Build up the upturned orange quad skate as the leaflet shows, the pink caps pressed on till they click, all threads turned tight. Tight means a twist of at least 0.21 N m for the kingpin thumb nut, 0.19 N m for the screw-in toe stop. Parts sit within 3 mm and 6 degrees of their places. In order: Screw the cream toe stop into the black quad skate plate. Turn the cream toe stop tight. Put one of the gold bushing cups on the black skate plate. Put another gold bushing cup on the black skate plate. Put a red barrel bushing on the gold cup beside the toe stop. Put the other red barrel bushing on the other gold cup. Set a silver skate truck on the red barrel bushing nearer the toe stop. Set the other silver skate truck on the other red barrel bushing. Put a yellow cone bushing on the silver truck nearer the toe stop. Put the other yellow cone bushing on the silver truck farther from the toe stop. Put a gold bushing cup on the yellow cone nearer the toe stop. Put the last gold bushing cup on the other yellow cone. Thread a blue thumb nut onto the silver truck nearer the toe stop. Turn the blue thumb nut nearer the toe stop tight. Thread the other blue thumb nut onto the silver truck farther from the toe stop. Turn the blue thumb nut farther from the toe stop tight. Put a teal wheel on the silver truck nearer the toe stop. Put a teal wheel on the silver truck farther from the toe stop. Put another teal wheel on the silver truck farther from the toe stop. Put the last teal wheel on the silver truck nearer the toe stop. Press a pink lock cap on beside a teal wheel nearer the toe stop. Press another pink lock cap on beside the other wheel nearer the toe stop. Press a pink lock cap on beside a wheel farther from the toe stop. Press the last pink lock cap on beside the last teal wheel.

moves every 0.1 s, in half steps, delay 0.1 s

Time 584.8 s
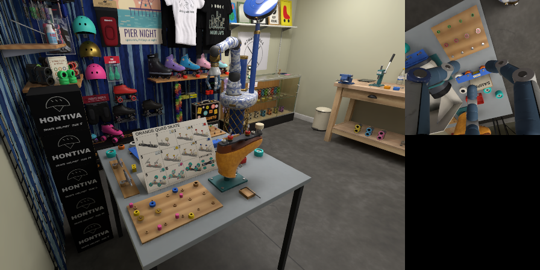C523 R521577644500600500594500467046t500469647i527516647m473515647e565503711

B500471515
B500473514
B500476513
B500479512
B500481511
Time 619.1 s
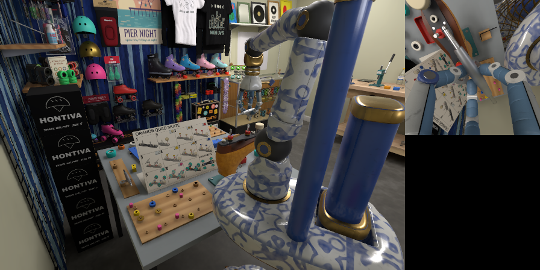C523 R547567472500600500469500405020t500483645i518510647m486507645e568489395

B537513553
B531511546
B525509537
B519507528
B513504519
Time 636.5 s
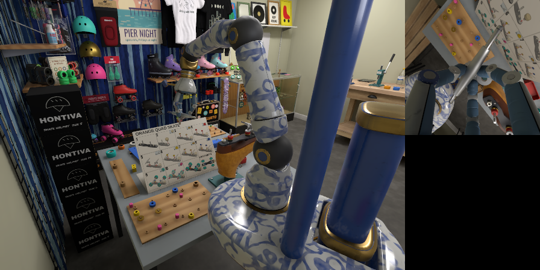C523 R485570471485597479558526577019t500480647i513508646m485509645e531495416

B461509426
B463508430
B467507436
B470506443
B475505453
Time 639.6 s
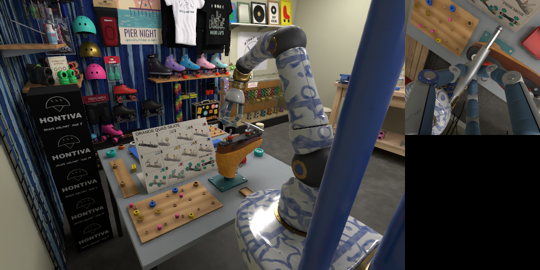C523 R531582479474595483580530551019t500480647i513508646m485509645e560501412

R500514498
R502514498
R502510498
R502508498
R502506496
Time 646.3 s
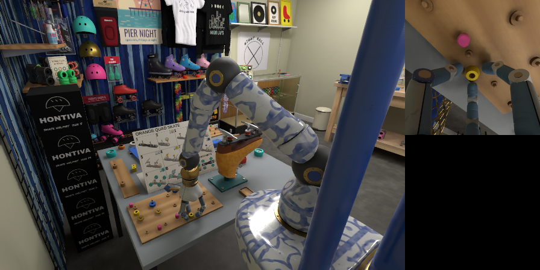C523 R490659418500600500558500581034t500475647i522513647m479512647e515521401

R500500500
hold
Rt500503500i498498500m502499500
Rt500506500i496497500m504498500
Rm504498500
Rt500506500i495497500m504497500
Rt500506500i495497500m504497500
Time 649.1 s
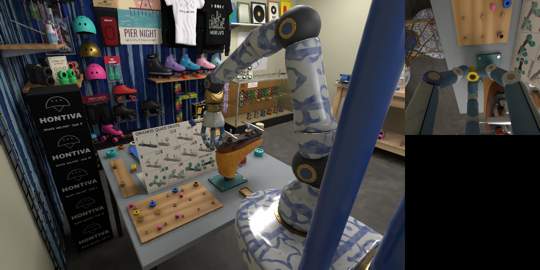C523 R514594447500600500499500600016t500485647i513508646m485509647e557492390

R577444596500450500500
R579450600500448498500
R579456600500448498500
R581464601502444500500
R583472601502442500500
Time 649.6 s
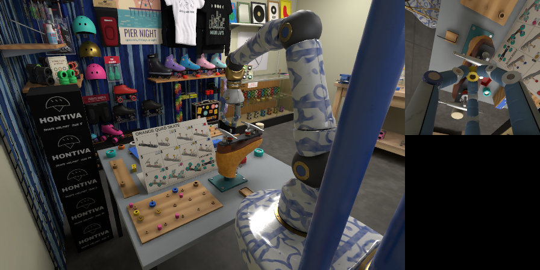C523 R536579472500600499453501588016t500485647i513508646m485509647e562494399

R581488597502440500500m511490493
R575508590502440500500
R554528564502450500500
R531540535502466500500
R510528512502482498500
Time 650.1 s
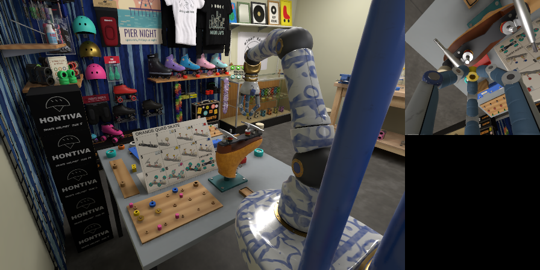C523 R557578495499600499415500553016t500485647i513508646m484509647e567503416

hold
hold
hold
R502516488504500496500
R503530478508500492500
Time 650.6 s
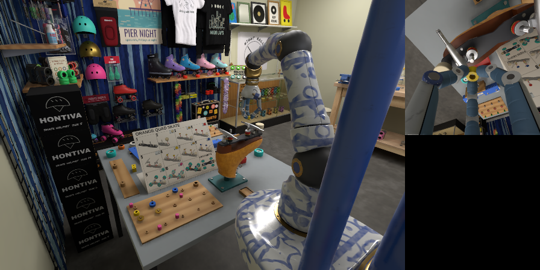C523 R559581497500600500411500545016t500485647i513508646m484509647e567504417

R501526482508500494500
R500520496
R500514504t499510495i491495495
R500510504
R500508504
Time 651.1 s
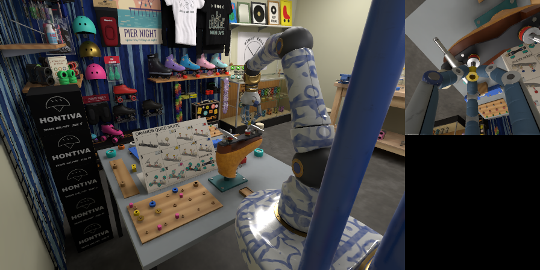C523 R559588494504600504411502545016t500485647i513508646m484509647e566502414

R500508504
R500506502
R500504500t499510495i492495496m512491493
Rt499509496i494496497m510492494
Rt499507497i496497498m509493495
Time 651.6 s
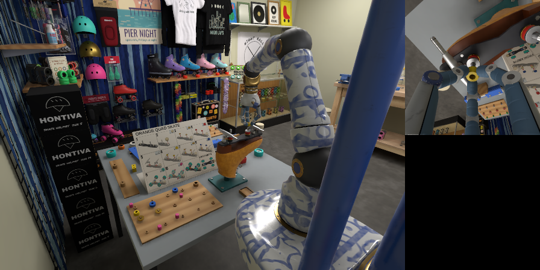C523 R559589495504600504411502545016t500485647i513508646m484509647e566502415

Rt499507497
Rt499508497
R500502500m510492495
R500510500
R500518500
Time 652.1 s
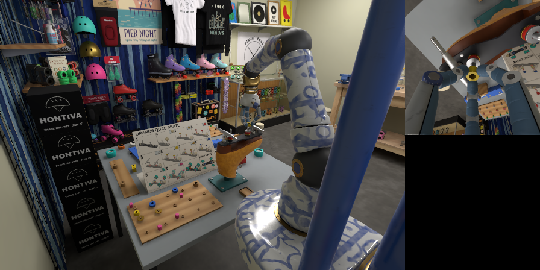C523 R559590495504600504411502545017t500485647i514508646m485509647e566502416

R500522498t499509495i494496497m510492494
R500520498
R500514500t499509496
R500508500t499509496i493496497m511491494
R500504500t499509496
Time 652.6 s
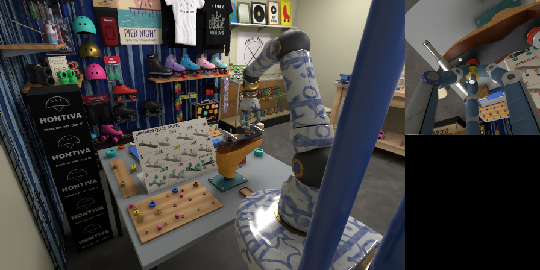C523 R559595495504600504411502545016t500485647i514508646m485509647e566503417

Rt499510496
Rt499510496
Rt499510495
Rt499510495i492495496
Rt499510495m512490493
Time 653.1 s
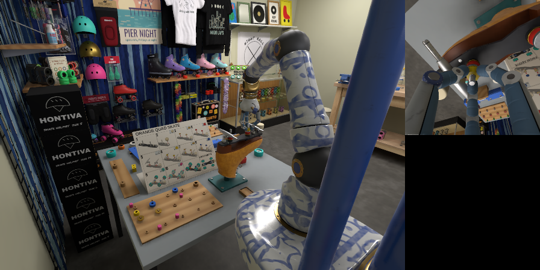C523 R559595495504600504411502545016t500485647i514508646m485509647e566503417

Rt499510495m511490493
Rt499510495
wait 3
Rt499509496m510491494
R500502500t500504499i497498499m505496498
R500500500t500499500i501500500m499500500
R500496500i501501500
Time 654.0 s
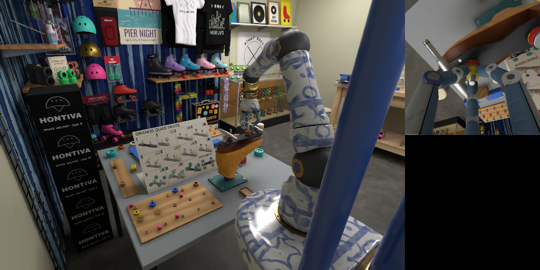C523 R559595495504600504411502545017t500485647i514508647m485509647e565504417

R502480500t500499500i502501500m499501500
R498462498t500498500i502501500m498501500
R484444495500494500500t500496500i503502500m497502500
R464436489498488500500t500492500i506503500m494503500
R429450478498482500500t500493499i505503500m496502499
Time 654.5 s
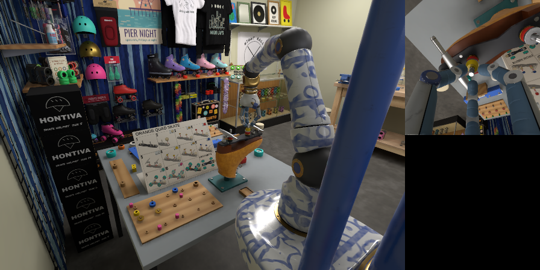C523 R558588494504600504410502544023t500482647i517510647m482511647e566502415

R397474465498478500500
R385494456498478500500
R384504452498478500500
R386512450498478500500
R388518446496480502500
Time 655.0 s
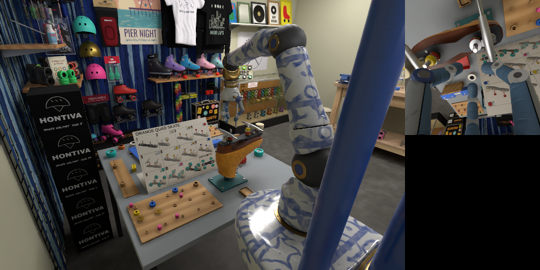C523 R532581486504600504403503526034t500475646i521512647m478513646e559500410

R390522443498480502500
R394524441498480502500
R396528439498480502500
R398532437498482502500
R400534435498482500500
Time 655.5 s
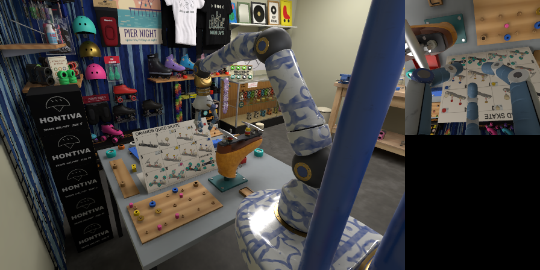C523 R501588471503600502400502507034t500475646i521512647m478513646e548503409

R400536433498482502500
R404540433498482502500
R408544431498482502500
R410548431500482502500
R410552429500482502500
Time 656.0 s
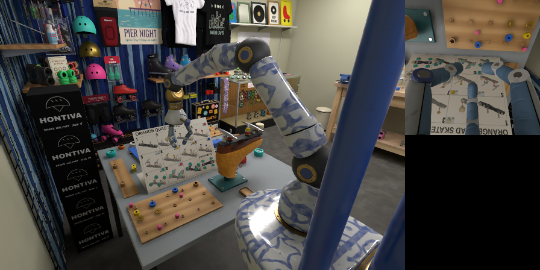C523 R474598454502600501401502490034t500475646i521512647m478513646e535509408

R416556429498484502500
R420560429498484502500
R424566430500484502500
R426574432500484502500
R434582436498484502500
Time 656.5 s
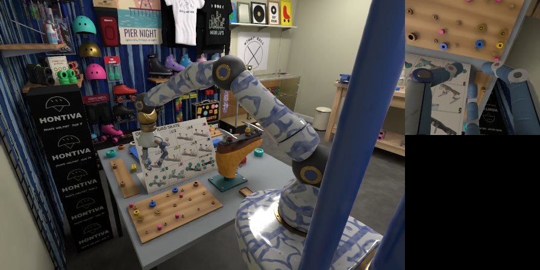C523 R450614436502600501403502474034t500475646i521512647m478513646e518521406

R442590442498484502500
R456596451500486502500
R469598465500488504500
R483582481500492504500
R494560492500496502500
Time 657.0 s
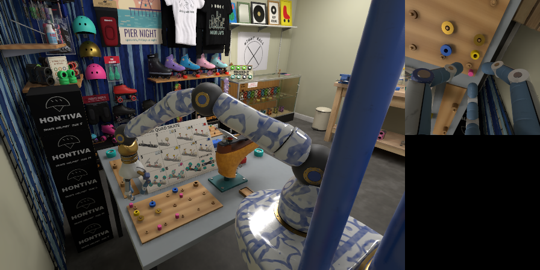C523 R435639422501600500408501461034t500475646i521512647m478513646e504539403

R500530500
R500508502
hold
hold
hold
hold
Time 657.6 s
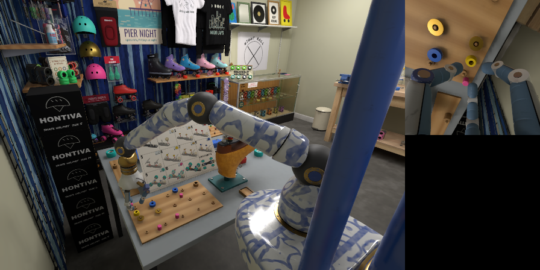C523 R434647421500600500409500459035t500475646i521512647m478513646e502544403

R502524502
R504546504
R502548502
R500538500
R500530500
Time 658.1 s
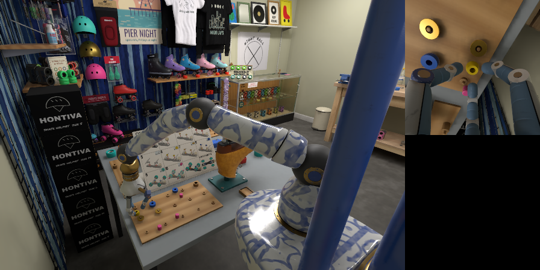C523 R434656421500600500409500459035t500475646i521512647m478513646e501549404

R500520500
hold
hold
hold
Rt500504500i496498500m504498500
hold
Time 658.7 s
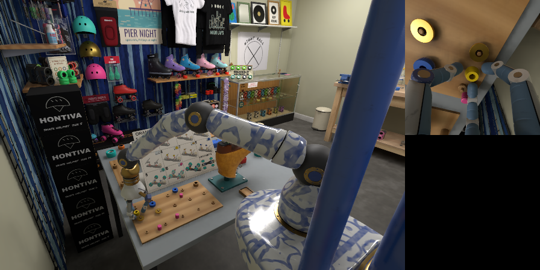C523 R434659421500600500409500459034t500475646i521512647m478513646e500552404

Rt500504500i495497500
Rt500504500i495497500m504498500
Rt500504500i495497500m504498500
Rt500504500i495497499m504498500
Rt500504500i495497499m504497500
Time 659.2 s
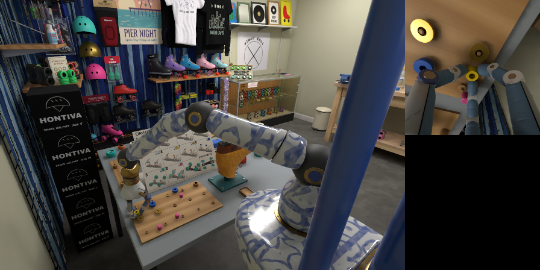C523 R434659421500600500409500459021t500482646i515509647m484510646e500552404

Rt500501500i498499499m501499500
Rt500503498i494497497m505497497
Rt500507497i490494495m509495495
Rt500508496i489493494m511494494
hold
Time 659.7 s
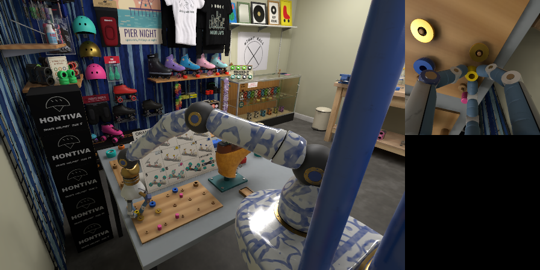C523 R434659421500600500409500459017t500483646i513508646m485509646e500552404

R500490502i490494495
R502472502500498500500
R510450508
R525426519500498500500
R543412533
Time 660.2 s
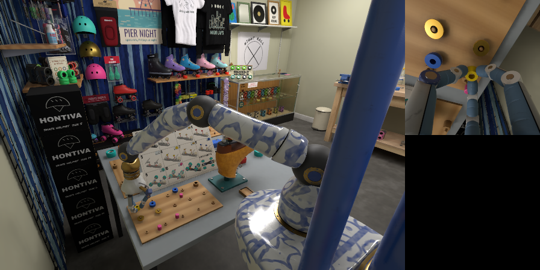C523 R436652422500600500409500458017t500483646i513507646m485509646e502547404

R562408548500496500500
R574410558
R580414561498496498500
R584418561498496498500
R588422561500496498500
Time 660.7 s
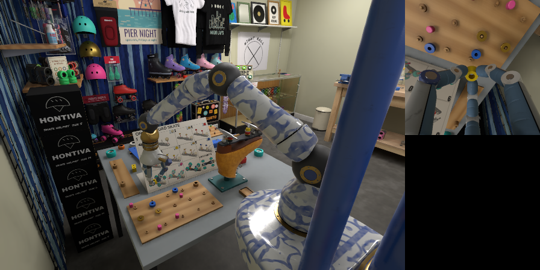C523 R454628435499600500410499456017t500483646i513507646m485509646e518525409

R590424563500496498500
R590426561
R592426563500496498500
R592428563500496498500
R594430561500496498500
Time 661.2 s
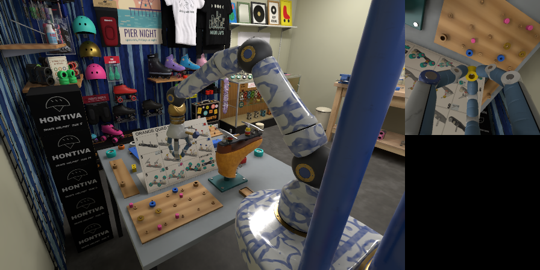C523 R480607451499600500412500453017t500483646i513507646m485509646e538509411

R596432561
R596432559500496498500
R598434559
R598436559498496500500
R600438559500496500500
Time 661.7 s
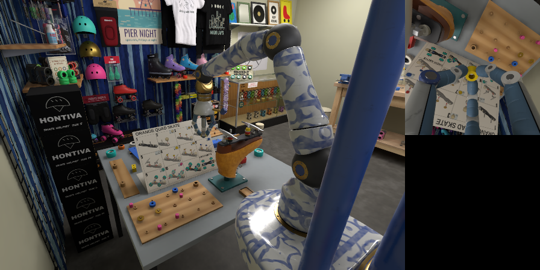C523 R506589466500600500413500450017t500483646i513507646m485509646e555500408

R602448557500496498500
R604456555500496498500
R587480545500496498500
R557510530500496498500
R530522515
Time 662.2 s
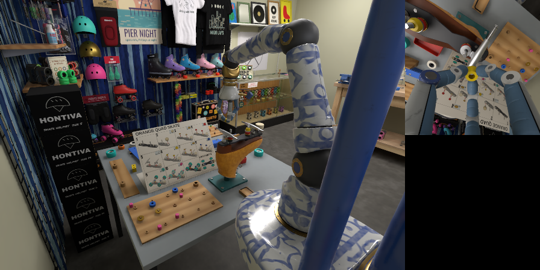C523 R532579479500600500416500446017t500483646i513507646m485509646e565498407

R512514506
hold
hold
Ri491494495m509493495
R502508500
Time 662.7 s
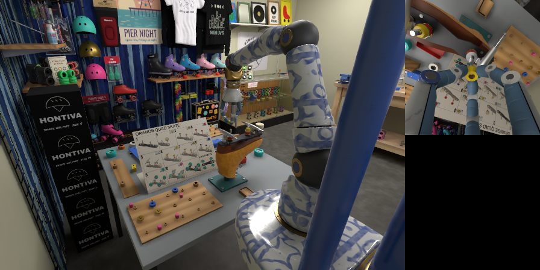C523 R535581480500600500416500446017t500483646i513507646m485509646e566498408

R508522498
R508528496
R504522498
R500516500
R498512502
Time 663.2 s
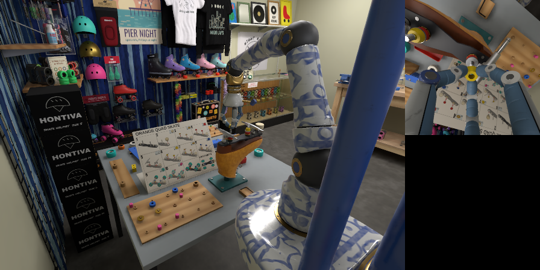C523 R536587480500600500416500446017t500483646i513507646m485508646e566498409

R496510502
R496508502
R496506500m510495495
R498504500
R500502500
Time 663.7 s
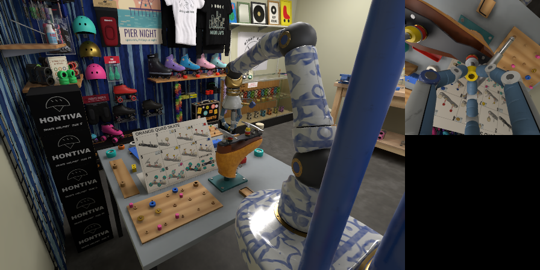C523 R535589480500600500416500446017t500483646i513507646m485508646e566499410

hold
hold
R500510500
R500520500
R500524500
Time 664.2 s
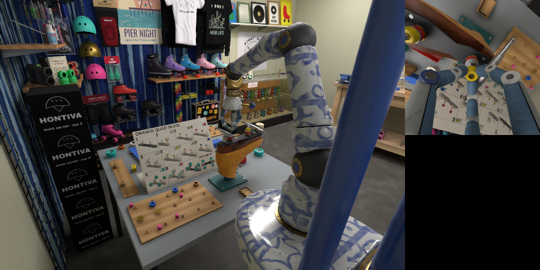C523 R535591480500600500416500446017t500483646i513507646m485508646e566499411

R502522500
R500516500
R500508500
hold
hold
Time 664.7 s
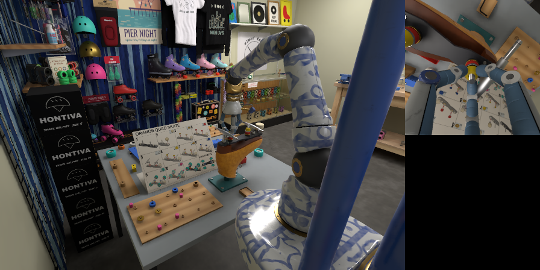C523 R535595480500600500416500446016t500483646i513507646m485508646e566500412

R500504500t500506498i493496497m507496497
Rt500502499i498499499m503499499
Rt500499500i501500500m499500500
R498498500t500499500i501501500m499501500
R498482498t500498500i502501500m498501500
R496462498t500498500m498502500
R484442491500510500500t500494500i506504500m495503500
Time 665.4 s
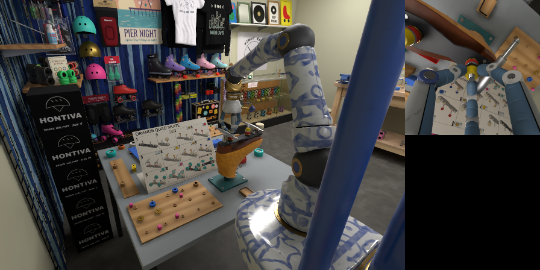C523 R535593480500600500416500446021t500481646i515508647m483509646e566500412

R465438479500522500500t500494500i507505500m495503500
R435466458500534500500m496503500
R408506441500540500500
R396532433500540500500t500499500
R398546431498540500500
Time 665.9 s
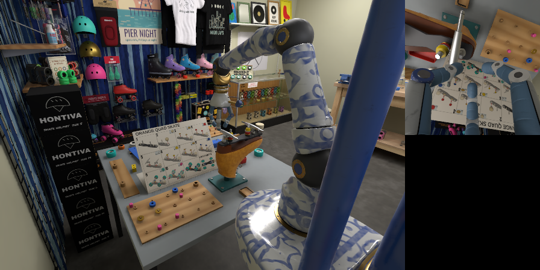C523 R518585471500600501405500470035t500475646i522513647m478512646e561497406

R404554431498538500500
R408558433500536500500
R412562433500536502500
R414566431500534502500
R416568431500534502500
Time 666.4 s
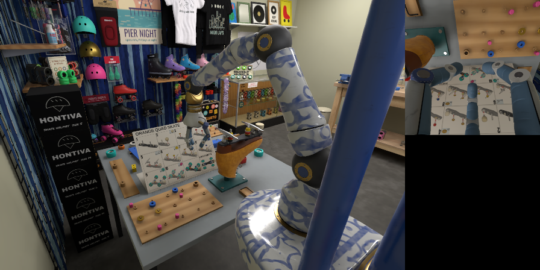C523 R492601453500600500400500505036t500474646i522513647m478513646e548501406

R416570433500534500500
R420574433500534500500
R424578434500534502500
R430584434500534502500
R434588438500532502500
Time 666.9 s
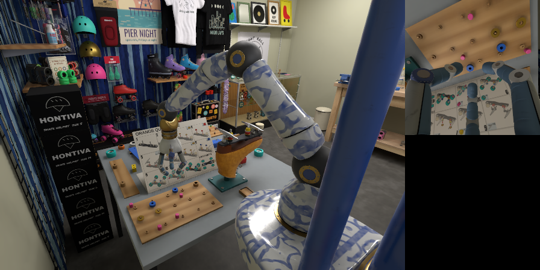C523 R469622435501600500407501536036t500474646i522513647m478513646e529511405

R444594444500530502500
R455594455500528502500
R473580473500522502500
R488560486500514502500
R496532496
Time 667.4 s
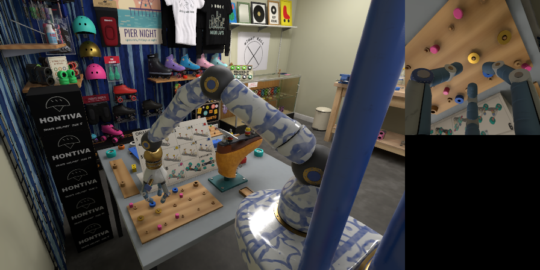C523 R457645424501600500418501557036t500474646i522513647m478513646e512526402

hold
hold
hold
hold
R500522500
R500546500
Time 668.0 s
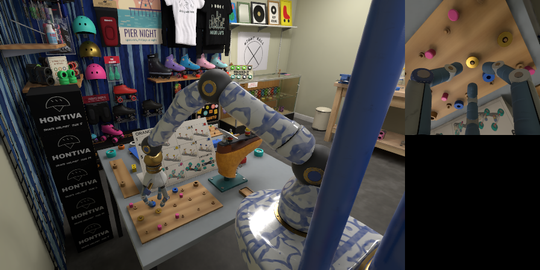C523 R456648423500600500419500558036t500474646i522513647m478513646e510528402

R500550500
R500540500
R500528500
R500518500
R500508500
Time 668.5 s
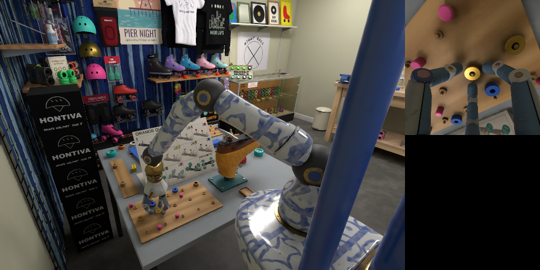C523 R456659423500600500419500558036t500474646i522513647m478513646e507536403

R502504500
hold
Rm500500501
Rt500502501i498499501m501499501
Rt500504500i496498500m503498500
Rt500505500m504498500
Rt500506500i495497500m505497500
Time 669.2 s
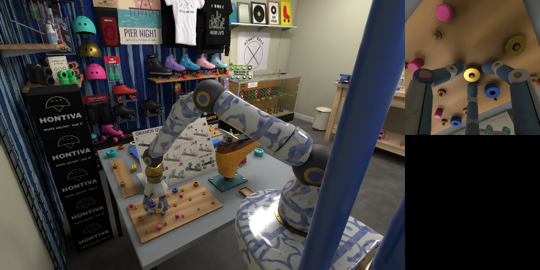C523 R456659423499600500419500558033t500476647i522513647m479512647e506536403

Rt500505500i495497500
Rt500505500m505498500
Rt500505500i494497499m505497500
Rt500500499i493496499m501500500
Rt500500499
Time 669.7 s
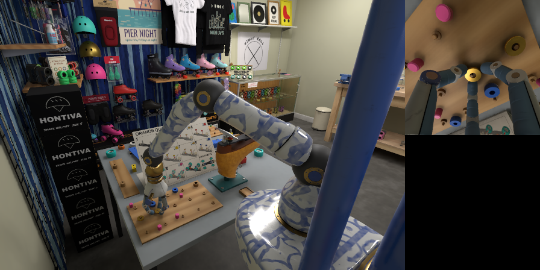C523 R456659424499600500419499558024t500482647i519511647m483511647e507536404

Rt500504498i497498498m504497498
Rt500509498i494496497m508495497
Rt500510497i492495496m511494495
R502502500i491495496m510493496
R500486500
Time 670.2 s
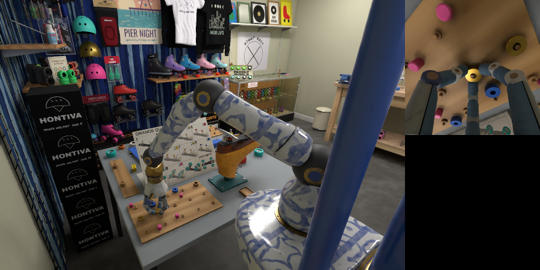C523 R456659424500600500419500558022t500484647i518510647m483511647e506536403

R502462502t500507497
R506430508
R513406518500498500500
R527392535
R540390551500498498500
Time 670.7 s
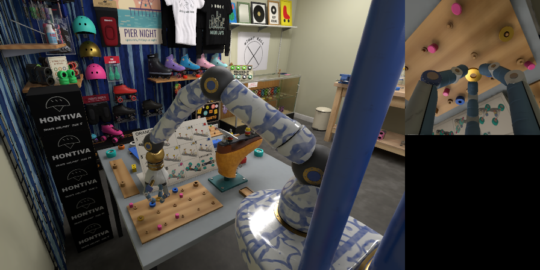C523 R458643426499600500418499558021t500484647i517510647m483510647e512526403

R550392560500496498500
R558400566
R564408572498496500500
R570414576
R576420576500496498500
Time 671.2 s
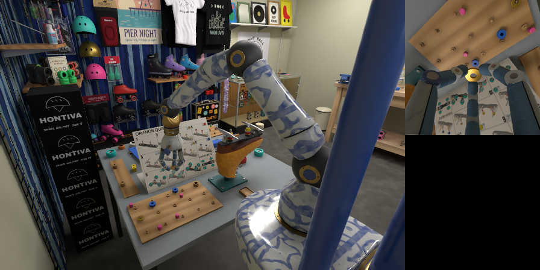C523 R474615443499600500417499555021t500484647i517510647m483510647e530510405

R580424575
R584428575500496498500
R586434575
R590438573500496498500
R592442573
